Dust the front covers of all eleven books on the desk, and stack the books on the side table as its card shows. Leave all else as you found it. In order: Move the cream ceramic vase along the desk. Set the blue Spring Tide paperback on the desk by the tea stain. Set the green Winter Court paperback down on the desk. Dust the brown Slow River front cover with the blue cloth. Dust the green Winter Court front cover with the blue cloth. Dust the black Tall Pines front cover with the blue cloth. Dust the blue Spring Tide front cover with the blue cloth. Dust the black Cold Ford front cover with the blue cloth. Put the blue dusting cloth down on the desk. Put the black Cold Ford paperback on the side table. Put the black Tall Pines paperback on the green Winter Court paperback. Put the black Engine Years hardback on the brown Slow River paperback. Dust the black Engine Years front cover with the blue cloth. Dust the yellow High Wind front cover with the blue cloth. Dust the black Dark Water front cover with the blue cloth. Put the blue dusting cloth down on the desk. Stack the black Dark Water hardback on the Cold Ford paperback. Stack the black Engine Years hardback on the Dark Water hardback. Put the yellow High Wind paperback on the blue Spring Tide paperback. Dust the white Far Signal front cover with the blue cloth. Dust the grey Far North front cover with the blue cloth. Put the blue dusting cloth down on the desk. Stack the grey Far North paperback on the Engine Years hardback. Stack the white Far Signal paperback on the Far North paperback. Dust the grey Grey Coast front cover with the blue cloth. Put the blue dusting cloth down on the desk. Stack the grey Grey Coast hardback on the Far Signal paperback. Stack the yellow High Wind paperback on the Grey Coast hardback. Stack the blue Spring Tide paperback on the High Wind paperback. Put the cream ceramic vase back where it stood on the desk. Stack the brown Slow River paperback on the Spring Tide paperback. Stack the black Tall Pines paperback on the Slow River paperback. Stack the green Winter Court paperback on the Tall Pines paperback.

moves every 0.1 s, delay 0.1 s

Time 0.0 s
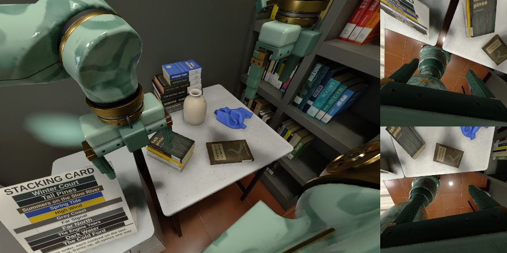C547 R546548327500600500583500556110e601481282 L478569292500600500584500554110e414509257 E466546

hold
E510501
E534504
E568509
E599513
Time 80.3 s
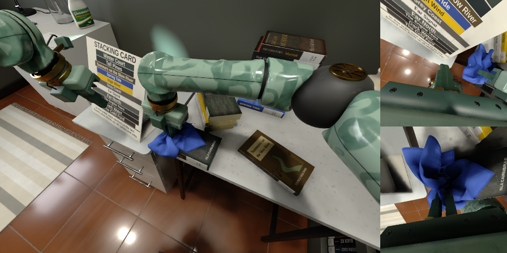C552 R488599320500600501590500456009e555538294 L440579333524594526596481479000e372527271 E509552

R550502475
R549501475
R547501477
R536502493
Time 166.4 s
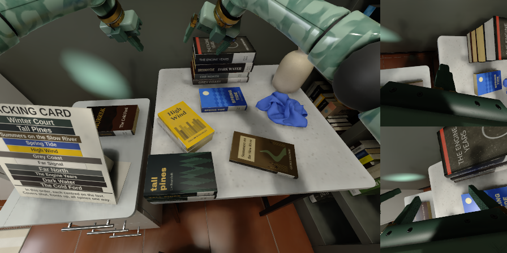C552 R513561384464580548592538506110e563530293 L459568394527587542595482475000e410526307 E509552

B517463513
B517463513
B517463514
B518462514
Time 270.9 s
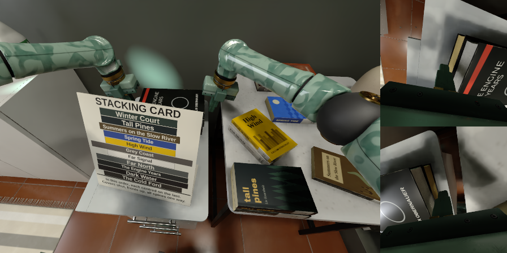C552 R523607355482598502598518491000e570549292 L449608360519598499598481492000e400534302 E509552

R502466499 L499466500
R502469499 L499469500
R501478499 L500478499
R500489500 L500489499
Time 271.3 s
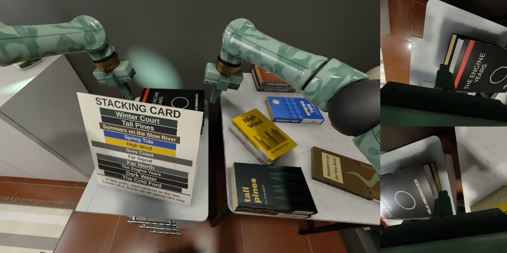C552 R523595355482598502598519491000e572543293 L448596360519598499598481492000e399529301 E509552

hold
hold
hold
Le501496500
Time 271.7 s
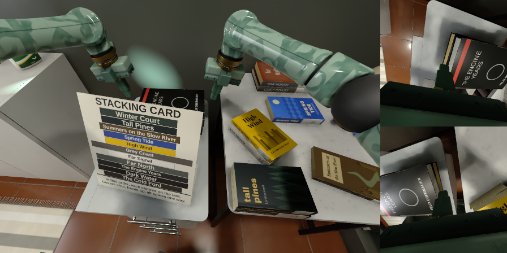C552 R523593355482598502598519491000e572542293 L448593360519598499598481492000e398528300 E509552

Le503489500
Le505483500
Le507482501
Le508482501
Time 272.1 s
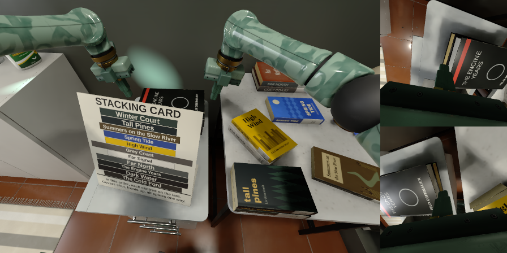C552 R523593355482598502598519491000e572542293 L448593360519598499598481492000e400524301 E509552

Le510480501
hold
R500499499
hold
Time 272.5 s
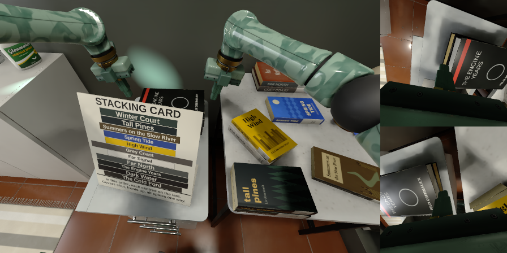C552 R523593355482598502598519491000e572542293 L448593360519598499598481492000e403517301 E509552

Le501498500
hold
hold
B501497498
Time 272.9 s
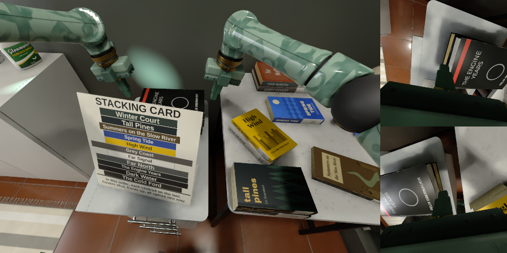C552 R523593355482598502598519491000e572542293 L448593360519598499598481492000e403516301 E509552

B503488494
B507474487
B510462481
B512453476
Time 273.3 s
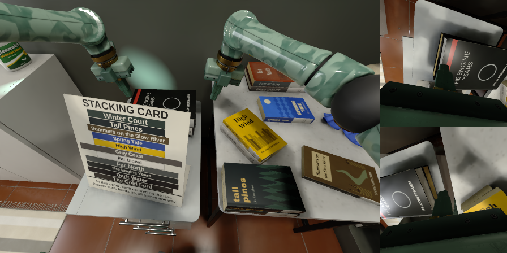C552 R524593355482598502598518491000e569542293 L449593360519598499598481492000e401516300 E509552

B513448474
B513447473
B513449474
B511455478
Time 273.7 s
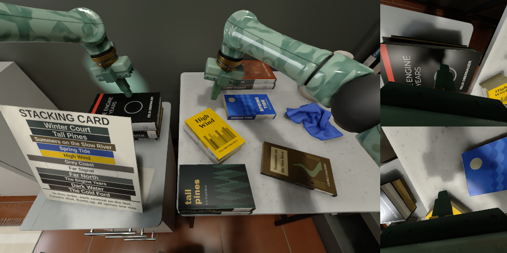C552 R523593355481598502598519491000e571542293 L448593360518598499598481492000e403516301 E509552

B509466483
L498499499 B505479489
hold
hold
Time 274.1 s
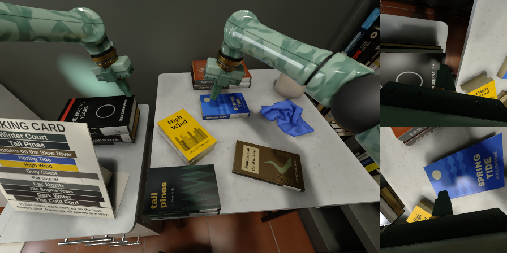C552 R523593355481598502598519491000e571542293 L448593360518598498598482492000e402516301 E509552

hold
hold
hold
hold
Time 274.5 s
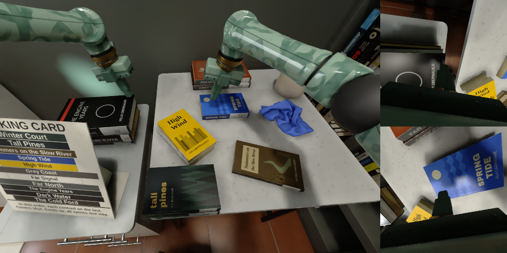C552 R523593355481598502598519491000e572542293 L448593360518598499598481492000e403516301 E509552

hold
hold
hold
R498496495500502500510 L503497498500502500500
R496492490500505501521 L508494496500506500500e501501501
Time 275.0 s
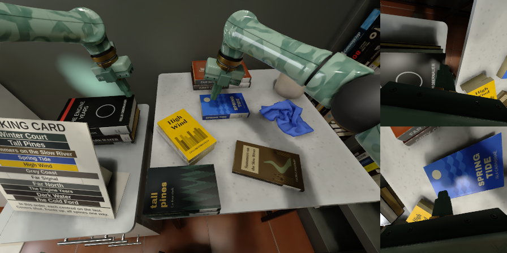C552 R523593355482598502598519491000e572542293 L448593360519598499598481492000e403516301 E509552

R493487482501510501500 L515489493500510501500e501503501
R490483476501514501517 L520486490500514501500e503502502
R488482471500517502500 L523486489501517501500e504503503
R488485469500517502517 L524488489501518501500e507504505
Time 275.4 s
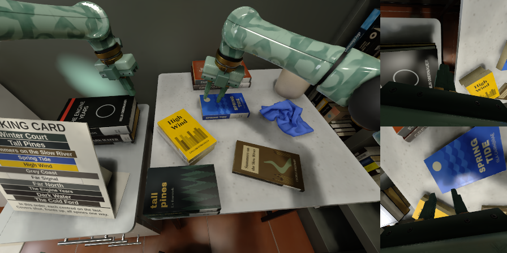C552 R521588349481598506596519479038e578539292 L454590358517598496596482479000e404517301 E509552

R488490468500517502500 L525492489500518501500
R487494468500518502517 L526495488500518500500
R487498468500518502500 L526499487500518500500
R487502469500517502517 L526503488501517501500
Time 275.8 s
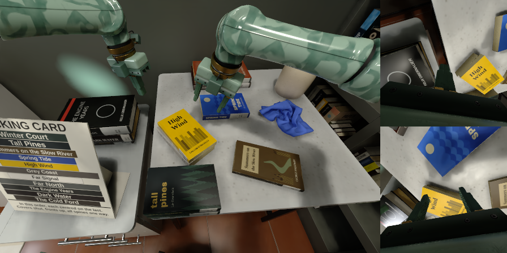C552 R515584337481598512587522455072e585534290 L464586353515599493588483455000e408518304 E509552

R488506469499517502500 L525507488501517501500
R488509469499517502515 L525510488500518501500
R488511470500517501500 L524514489500517501500
R489513472500515501506 L523517490501516501500
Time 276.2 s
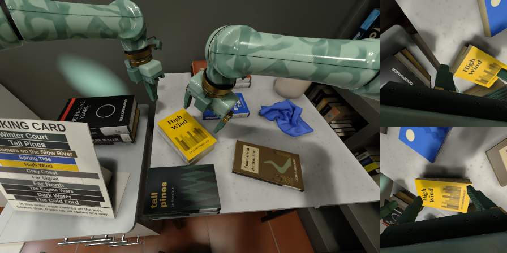C552 R510586324483597517572524435104e587530289 L475589348511599490573485434000e414520307 E509552

R492511478500511501500 L517514492501512500500
R495507486500508501500 L511509494500508500500
R498503493 L505504497
hold
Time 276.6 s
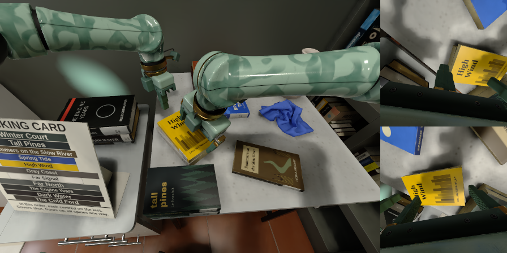C552 R506590315485597520559525423110e585529290 L482595345508599488560486421000e420523309 E509552

R500500499
hold
L500499499
L501500498
R499501499 L503500496
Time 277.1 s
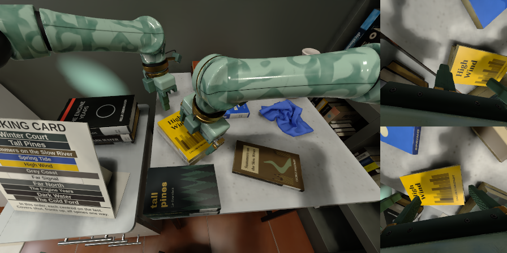C552 R506591315485597520558525423110e584529290 L483595344508599488560486421000e420523309 E509552

L504501495
R500501500 L504501496
R500501500 L503501496
L503501495
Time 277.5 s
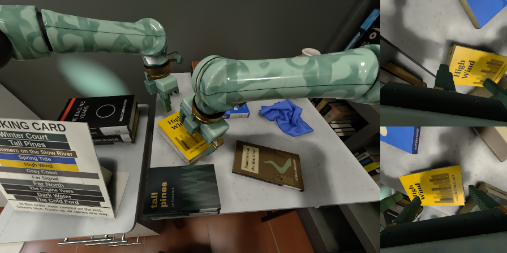C552 R506591315485597520558525423110e584529290 L484596343508599488559486421000e421523310 E509552

R500501499 L503501495500501500500
R500501499500501500500 L503501495
R500501499 L504501496
R499501499 L504501496
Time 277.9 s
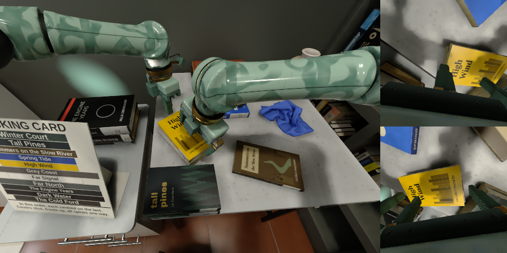C552 R506592315485597520558525422110e584530290 L485597341508599488559486420000e421524310 E509552

R499501499 L503501496
R500502500 L503501495
R500502500 L502502497
R500503499 L501503498
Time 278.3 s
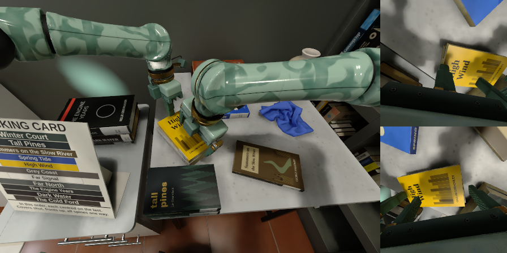C552 R505593315485597520558525422110e584530290 L487597339508599488559486420000e422524310 E509552

R500504499 L500504499
R500505499 L500505499e501499500
R500498500 L500499499e500500500
hold
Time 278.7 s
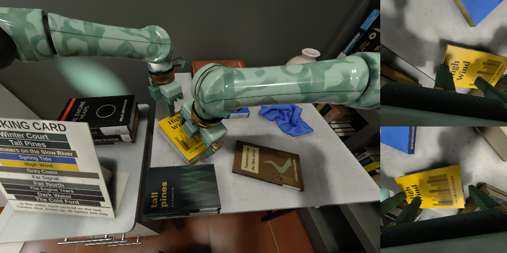C552 R505595315485597520558525422110e584531290 L487598340508599489559486420000e422524310 E509552

hold
hold
hold
hold
R500498499 L495499506
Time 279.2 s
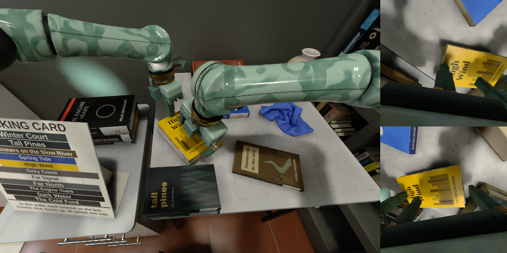C552 R505594315485597520558525422110e584531290 L487598339508599488559486420000e422524310 E509552

R500499499 L491499511
R500505500 L491505511
R500511500 L495510507
R498510503 L500510500
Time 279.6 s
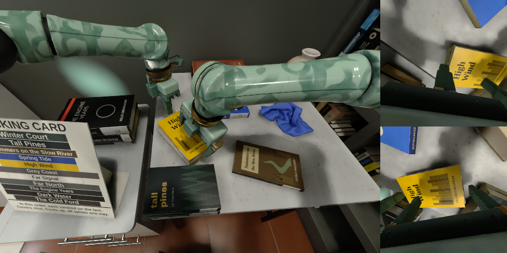C552 R506594315485597520558525422110e584531290 L484599343508599488559485420000e421526310 E509552

R495506506 L504506493
R493502508 L506502491
R493500508 L506500492
L505500494
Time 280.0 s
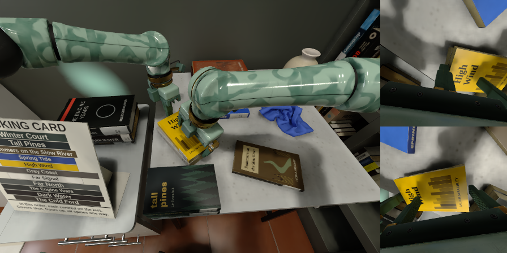C552 R504598317485597520558525422110e582534291 L485602342508599488559486420000e422527310 E509552

hold
hold
R497491504 L505493493
R498485504 L506486493
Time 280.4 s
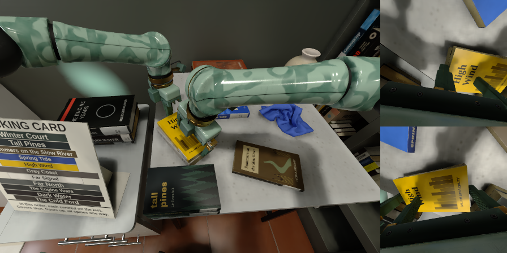C552 R503598317487597518558522422110e580533291 L485602341507599490559488420000e422527310 E509552

R501482504503497502500 L507483491498497498500
R506484504503492502500 L510486488498493498500
R512489504503487502500 L513492485498488498500
R517494505503484502500 L516496482498484498500
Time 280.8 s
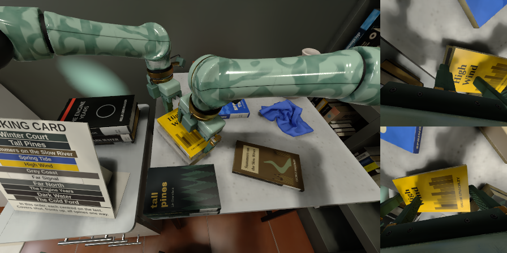C552 R505593317486598517562522425110e583530290 L486596340507599491563488423000e421523310 E509552

R519496508503482503500 L519498484498481498500
R519497514502481503500 L521498488498481497500
R519497523502481503500 L523498496498481497500
R518497530502481503500 L525499503498481497500e519495503
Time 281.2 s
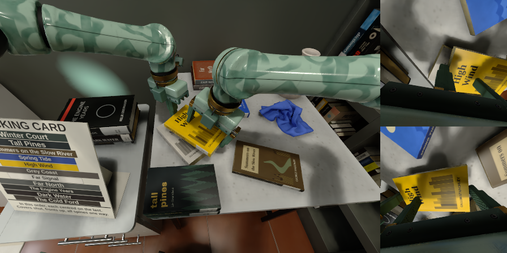C552 R515592319482598513579522442110e592533287 L490596337509599494580489441000e423520309 E509552

R518497537503481503500 L528498511498481496500
R518497543503481504500 L531498517498481496500
R517497546502480504500 L532498520499480496500
R515497546502480504500 L533498521499480496500
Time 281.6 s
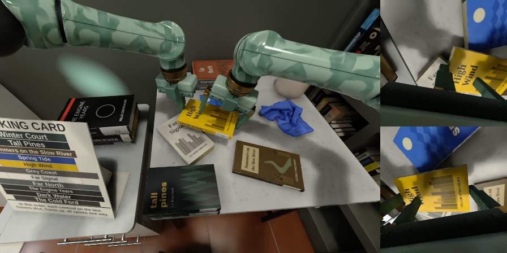C552 R527591333480598507592521466110e595538285 L497596343510599496593489465000e431518310 E509552

R513497545502481504500 L535497522499481496500
R511497544502482505500 L535498522500482495500e533516503
R508500539501483505500 L533500519500483495500e530519502
R503503531501485505500 L529504515500486495500e528516500
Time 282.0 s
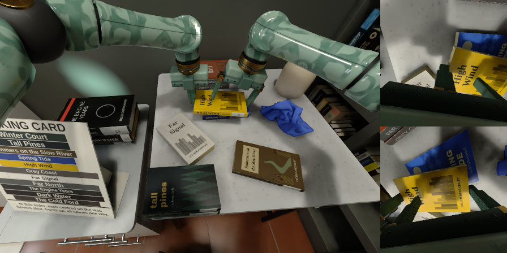C552 R538591352479598501597521492110e586540289 L507596354510599499599490492000e445522312 E509552

R496509518501490505500 L523509509500491496500
R490513508 L517512504501496496500
R487509501501498505500 L514508499
R485502499 L512501498501499495500
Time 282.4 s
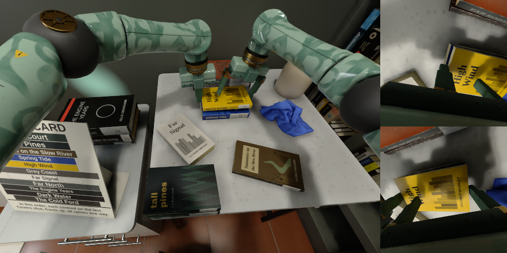C552 R543596361479598498598521505110e574542292 L512600359510599500599490506000e453528312 E509552

hold
hold
hold
R485500498 L512498498
